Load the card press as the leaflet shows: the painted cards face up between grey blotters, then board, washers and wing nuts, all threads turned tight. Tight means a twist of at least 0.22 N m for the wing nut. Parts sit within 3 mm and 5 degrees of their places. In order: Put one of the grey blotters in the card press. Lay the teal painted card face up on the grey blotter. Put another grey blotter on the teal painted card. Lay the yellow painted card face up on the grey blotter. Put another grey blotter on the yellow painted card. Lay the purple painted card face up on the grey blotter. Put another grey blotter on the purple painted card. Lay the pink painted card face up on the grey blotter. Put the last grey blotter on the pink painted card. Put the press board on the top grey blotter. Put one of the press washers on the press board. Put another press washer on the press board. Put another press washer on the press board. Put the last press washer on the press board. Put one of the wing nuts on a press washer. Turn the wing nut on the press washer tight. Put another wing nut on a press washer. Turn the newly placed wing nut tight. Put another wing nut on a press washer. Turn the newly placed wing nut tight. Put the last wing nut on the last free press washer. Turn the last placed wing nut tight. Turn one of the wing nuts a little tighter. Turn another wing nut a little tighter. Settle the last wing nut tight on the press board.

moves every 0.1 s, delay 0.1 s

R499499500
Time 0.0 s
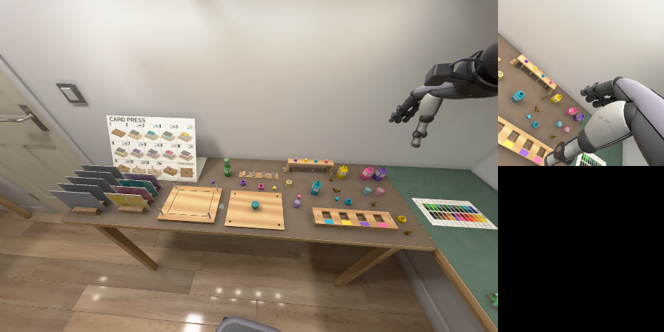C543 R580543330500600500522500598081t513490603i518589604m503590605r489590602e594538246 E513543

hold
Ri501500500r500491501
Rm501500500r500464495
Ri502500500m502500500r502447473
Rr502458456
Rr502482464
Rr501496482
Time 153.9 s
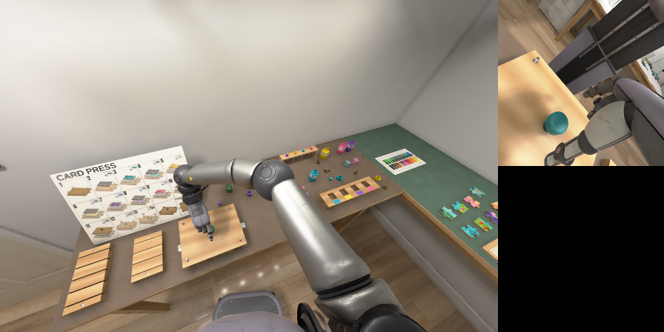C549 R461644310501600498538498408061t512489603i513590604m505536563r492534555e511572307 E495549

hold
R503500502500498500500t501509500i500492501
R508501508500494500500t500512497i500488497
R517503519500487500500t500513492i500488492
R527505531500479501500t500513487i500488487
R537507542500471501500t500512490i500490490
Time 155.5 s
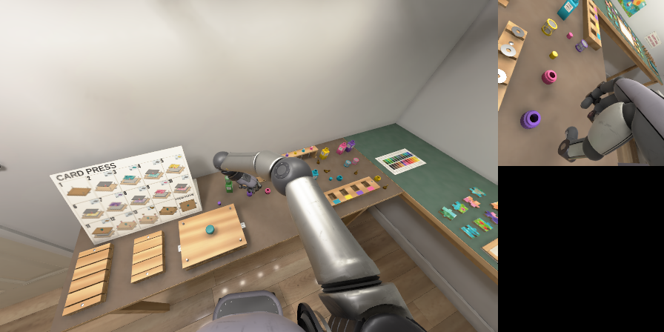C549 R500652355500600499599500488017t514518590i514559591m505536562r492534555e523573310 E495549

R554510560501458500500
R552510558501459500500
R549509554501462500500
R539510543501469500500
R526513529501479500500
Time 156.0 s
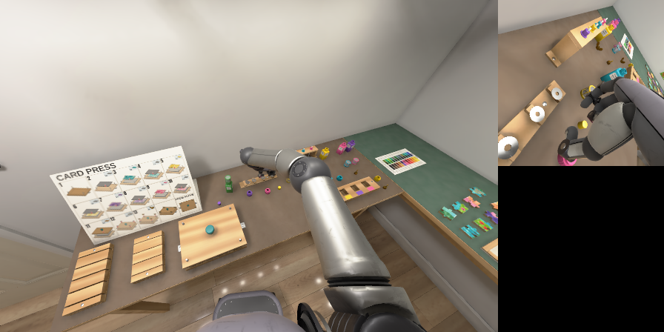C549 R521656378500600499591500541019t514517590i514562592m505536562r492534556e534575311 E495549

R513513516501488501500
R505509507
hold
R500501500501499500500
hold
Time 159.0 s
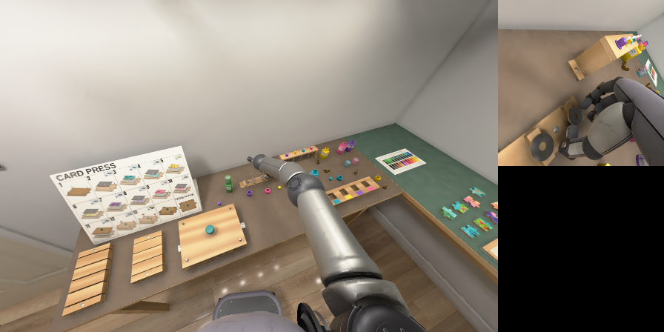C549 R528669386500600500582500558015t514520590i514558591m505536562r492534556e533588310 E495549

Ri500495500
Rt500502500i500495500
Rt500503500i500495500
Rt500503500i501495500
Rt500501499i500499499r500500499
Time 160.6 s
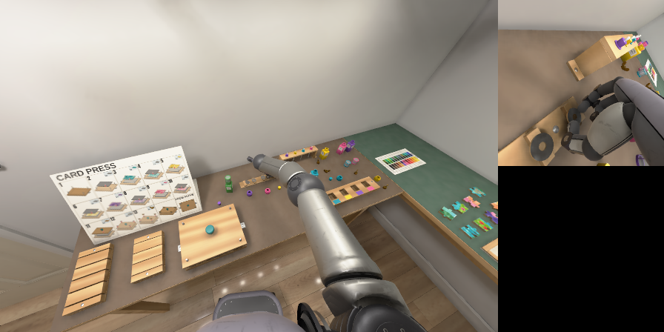C549 R528669386500600500582500558008t515524591i515552592m506537555r492534549e533588310 E495549

R500485500
R499477498
R496470491
R492466482
R484468465
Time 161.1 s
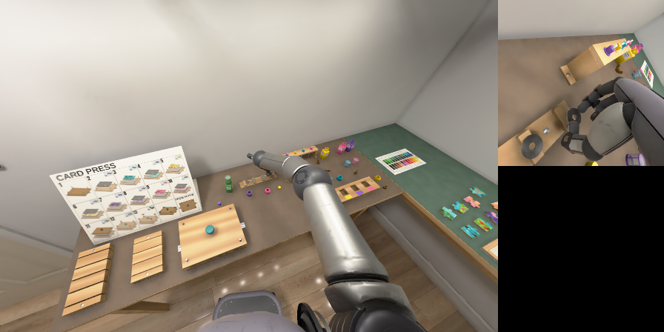C549 R527663385500600500582500558008t515524591i515552592m506538554r492535549e536582311 E495549

R476473448e514446499
R470479434e508448496
R468484426
R466488422
R466490421
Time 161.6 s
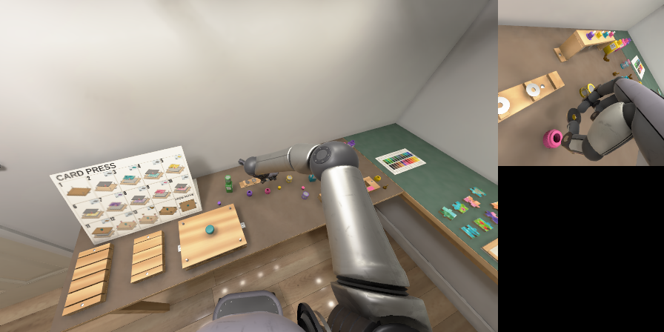C549 R518653364500600501581500558008t515524591i515552592m506538554r492535549e541562311 E495549

R465491422
R464492422
R464494422
R464495422
R465495422
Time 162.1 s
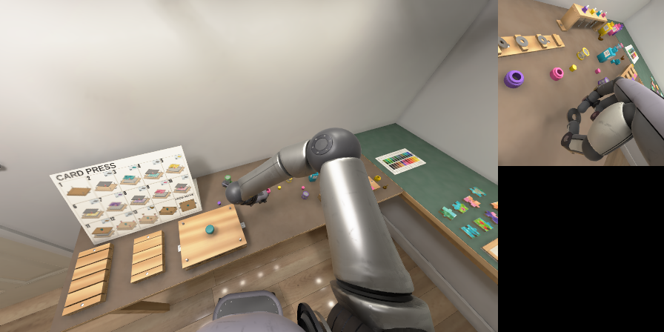C549 R505650335500600501581500558008t515524591i515552592m506538554r492535549e537553309 E495549

R466495423
R468495428
R471497435
R479503452
R486508470
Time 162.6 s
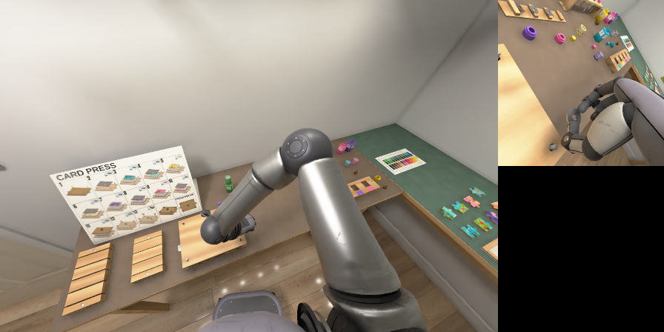C549 R492649307500600501581500558008t515524591i515552592m506538554r492535549e524552307 E495549

R493509485499500500500
R497506494
hold
hold
hold
hold
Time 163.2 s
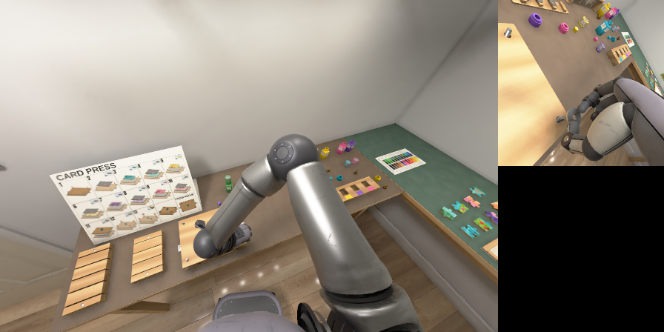C549 R490651301500600500581500558008t515524591i515552592m506538554r492535549e518555307 E495549

Rt501504498r500501499
R500500500
hold
hold
R501507501
R502513502500500501500
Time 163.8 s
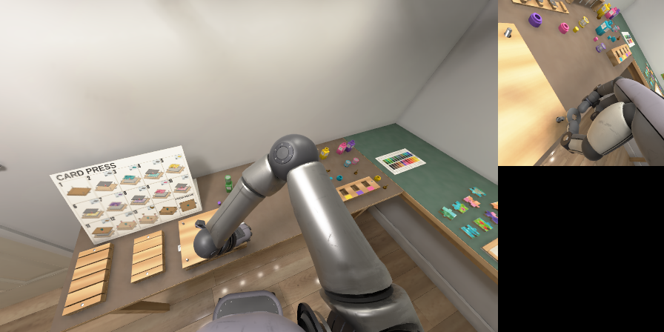C549 R490651301500600500581500558008t515524591i515552592m506538554r492536548e518555307 E495549

R502517502
R502517502
R501515501
R501513500t500503498i501496499
R500509499t500501500i500499500
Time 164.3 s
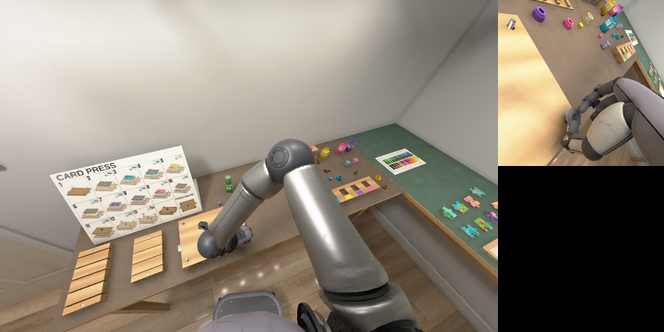C549 R491657302499600500581501558008t515524591i515552592m506538554r492536548e517558307 E495549

R500505500t500499500i500501500
Rt500497500i500503499
Rt500496501i500504500
Rt499494500i499508500m500500502r500499502
Ri499508500m500499504r500499504
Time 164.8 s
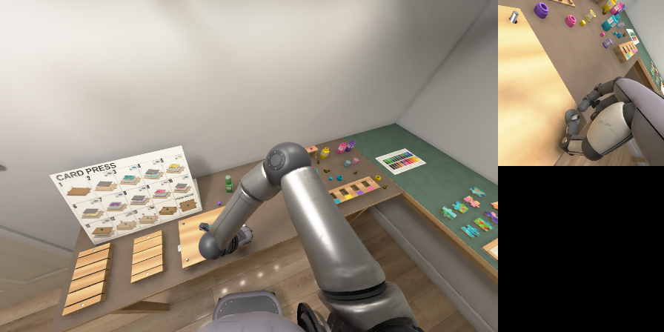C549 R491659302499600500581501558012t515521591i515554592m506538554r492536548e517560308 E495549

Rm500500505r500499505
Ri499502500m500500505r500499505
Rm500500504
hold
Rr500500501
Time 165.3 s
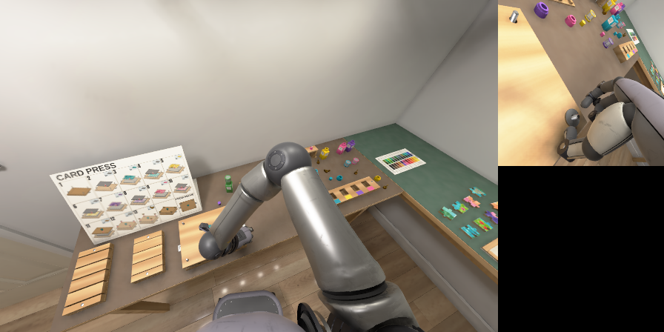C549 R491659302499600500581501558020t514517591i514562592m506537561r492534554e517560308 E495549

Rm500500501
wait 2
R500491499
R500482501
R503472511
R507468525
R514474544
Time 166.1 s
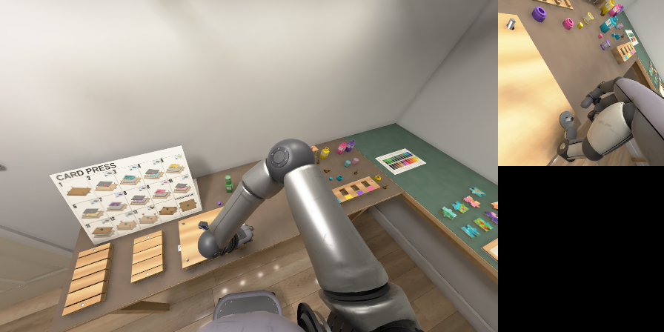C549 R491655303499600500581501558020t514516591i514562592m506537562r492534555e518557307 E495549

R519485561
R524495574
R526502580
R526506581501500499500
R526508581
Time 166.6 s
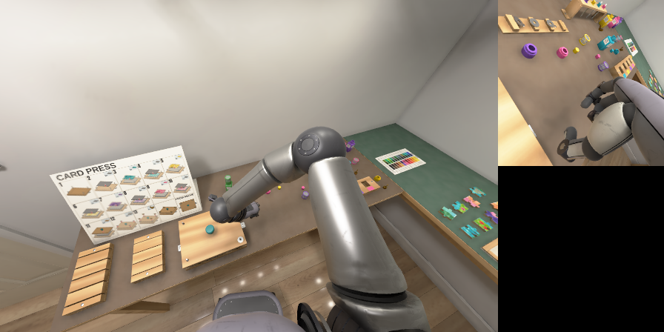C549 R498649325499600499582501558020t514516591i514562592m506537562r492534555e530552308 E495549

R526509581
R526510581
R526511581
R526512579501499499500
R524512575
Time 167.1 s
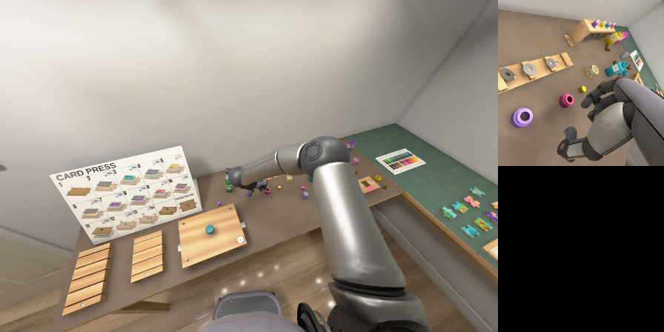C549 R508653357500600500582501558020t514516591i514562592m506537562r492534555e535560310 E495549

R521511567
R515513549
R509514530
R503512513
hold
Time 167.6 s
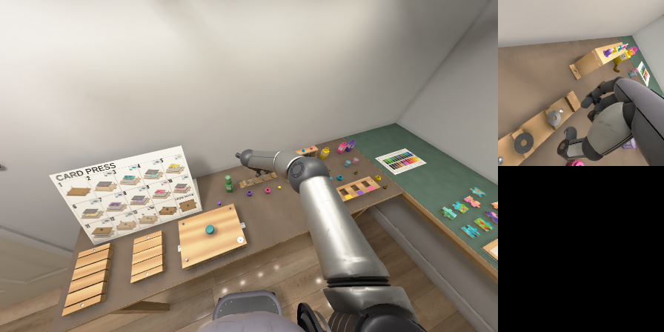C549 R516658381500600500581500558020t514516591i514562592m506537562r492534555e531576311 E495549

hold
hold
hold
hold
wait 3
R499498499
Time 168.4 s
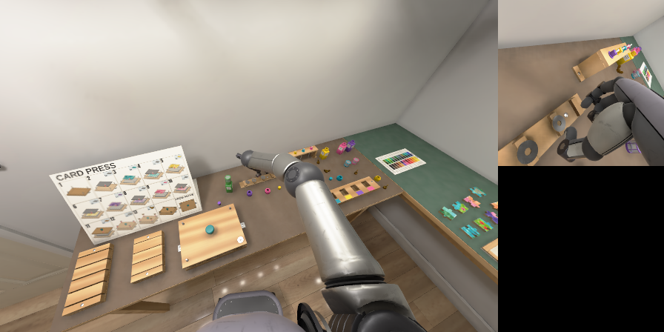C549 R516660382500600500581500559020t514516591i514562592m506537562r492534555e530579311 E495549

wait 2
R499506498
R500513498
R500519497
R500519498
R500518498
R500515499
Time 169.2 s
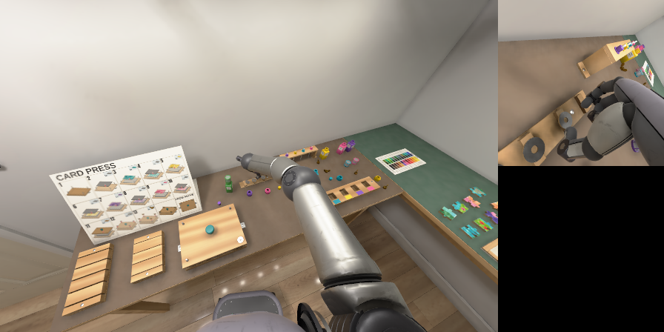C549 R516665382500600500581500558020t514516591i514562592m506537562r492534555e529582310 E495549

R500510499
hold
hold
Rt500505500i501496500
Rt500506500i501495500
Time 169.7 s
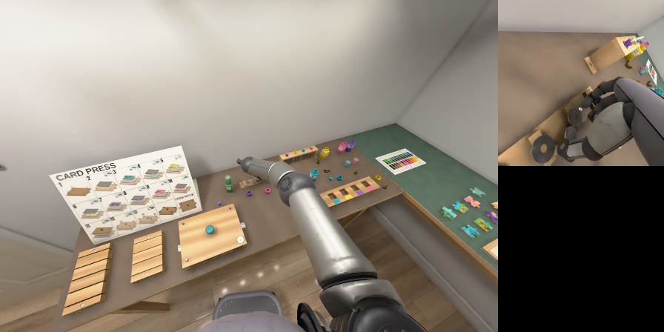C549 R516669382500600500581500559020t514516591i514562592m506537562r492534555e527587310 E495549

Ri501495500
Ri500495500
Ri500495500
Rt500501499i500495500
Rt501503499i501495500
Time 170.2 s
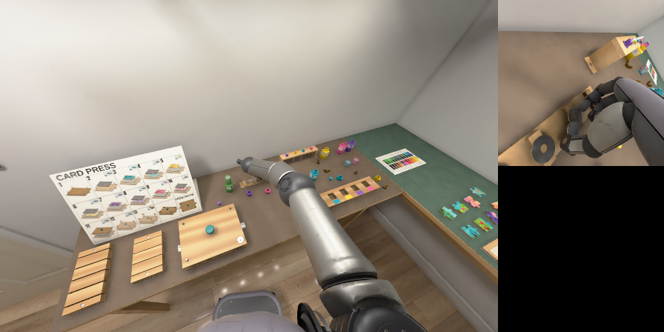C549 R516669382500600500581500558010t514522591i515554592m506537562r492534555e527587310 E495549

Rt501504500i501495500
R499499499t500501499i500498499
Rt500503498i501496497m500500498r500500498
Rm500500497
Rt500505498i501495498r500500497
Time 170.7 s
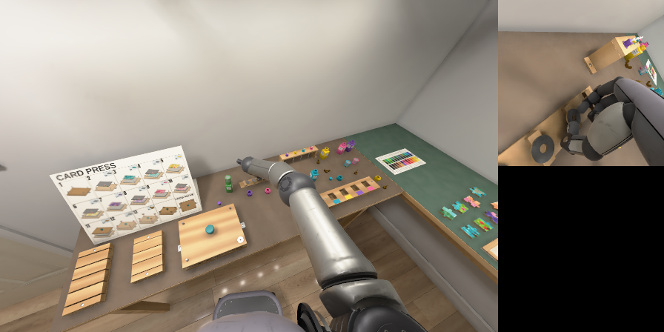C549 R516669382500600500581500558008t515523591i515551592m506537562r492534555e527587310 E495549

Rm500500497
hold
Rm500500497r500500498
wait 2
Rm500500498r500501498
hold
R500500499
hold
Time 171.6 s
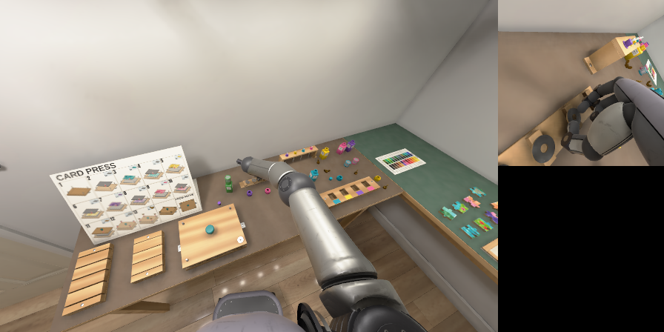C549 R516669382500600500581499558008t515524591i515552592m506537555r492535549e527587310 E495549

hold
R500497499
R500493499
R500486500
R499479499
R495473495
R490471487
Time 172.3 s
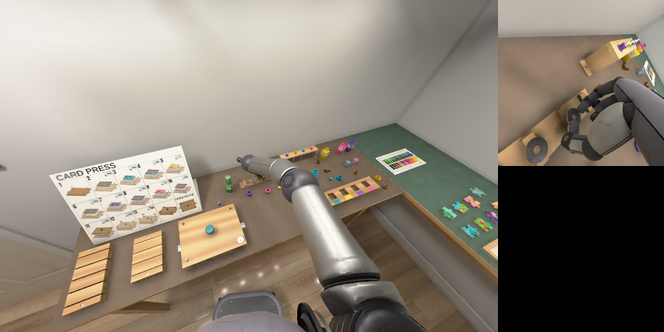C549 R516665382500600500581500559008t515524591i515552592m506537555r492535549e529584310 E495549

R479474472
R468479458
R459482446
R454484440499500500500
R452485437
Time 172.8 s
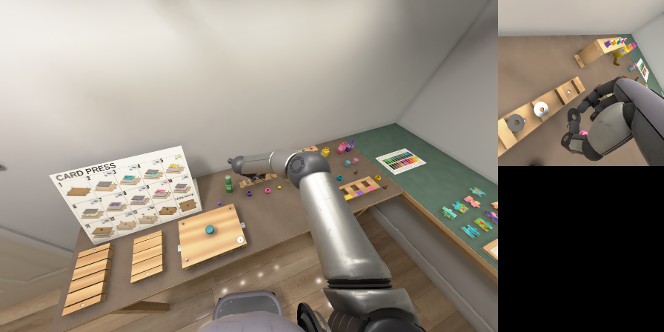C549 R506656369500600501581499559008t515524591i515552592m506537555r492535549e531570311 E495549

R451485436
R451485436
R452485437
R455487441
R460489448
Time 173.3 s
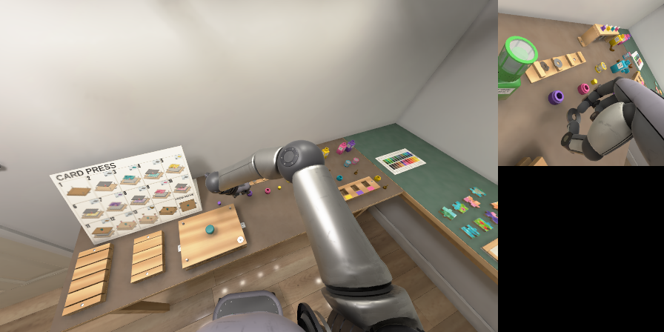C549 R487651345500600500581500559008t515524591i515552592m506537555r492535549e523560309 E495549

R471498462
R482505477
R492508488
hold
hold
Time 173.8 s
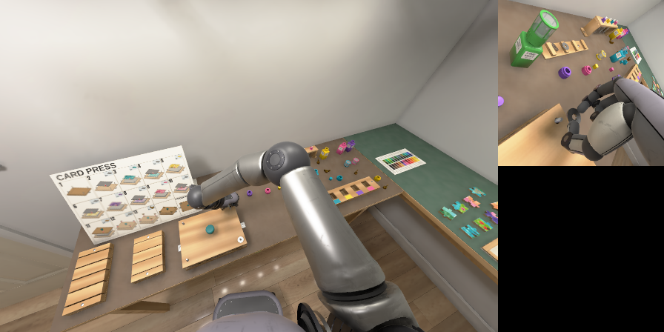C549 R478651333500600500581500559008t515524591i515552592m506537555r492535549e516560307 E495549

hold
hold
R500506501501500500500
R501513502501500499500
R501517502
R501517502501500499500
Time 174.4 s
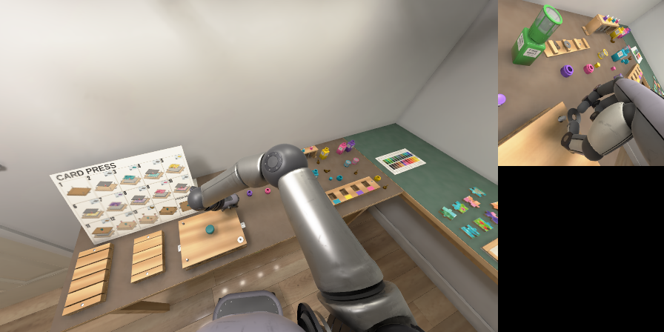C549 R478654333501600500581500559008t515524591i515552592m506537555r492535549e515561307 E495549

R500514501
R500512500t500503499i501495498
R500508500t500501499i500498499
R500505499t500499500i500501500
Rt500497500i500503500
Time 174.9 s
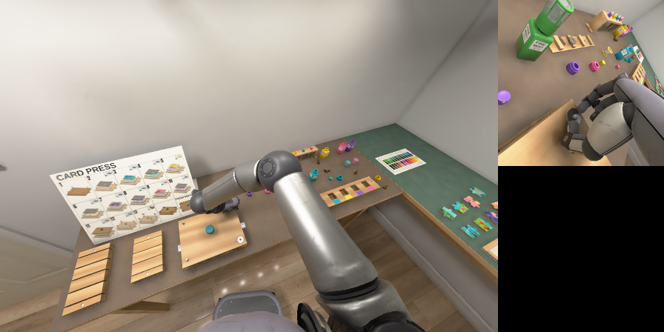C549 R479659334501600501581499558008t515524591i515552592m506537555r492535549e514565307 E495549

Rt500496500i500504500
Rt499492501i499510500m500500503r500499502
Rt499495500i499508499m500500505r500499504
Rt499498499i499505499m500500505r500499505
Rm500500504r500500504
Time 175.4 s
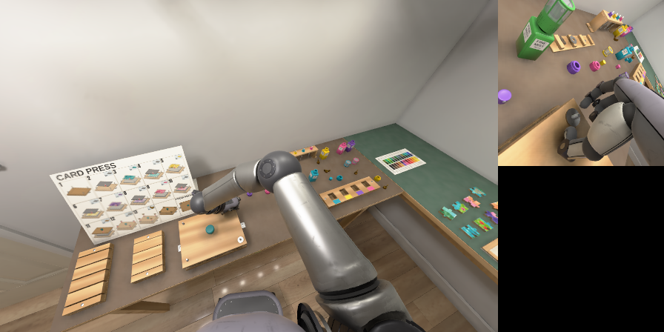C549 R479659334501600501581499558020t514516591i514561592m506537558r492534551e513566307 E495549

Rm500500503r500500503
hold
hold
R500491500
R501483501
R504472507
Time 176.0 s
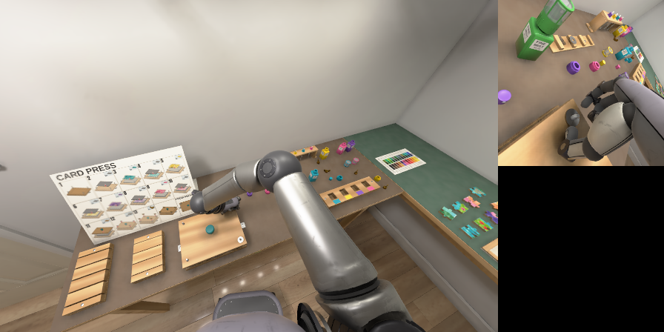C549 R479658334501600501581499559020t514517590i514562592m506537562r492534555e514566307 E495549

R510468515
R519474532
R529487548
R536500560
R540509566500501501500
